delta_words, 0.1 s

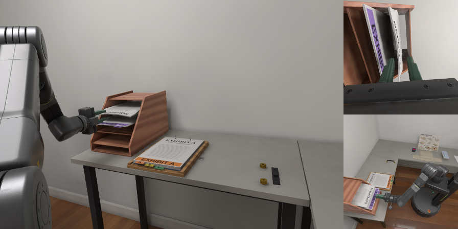R -335 228 1028, 42 0 91, 0 -100 0, 27. Base. Camera 1209, -1 23 97, 100 6 0

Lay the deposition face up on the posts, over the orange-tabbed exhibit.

R right 5 down 2 away 10 tipaway 0 B500500500
